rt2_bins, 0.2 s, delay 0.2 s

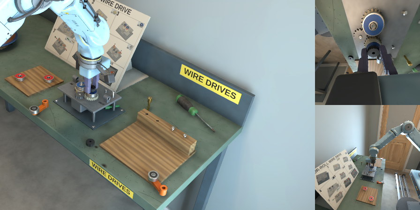R 614 42 93, -2 1 -100, 99 14 -2, 24. Base. Camera -2 -619 707, 68 44 -59, 62 -77 14

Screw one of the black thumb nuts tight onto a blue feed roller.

0 128 129 128 126 127 100 255 128 128 128
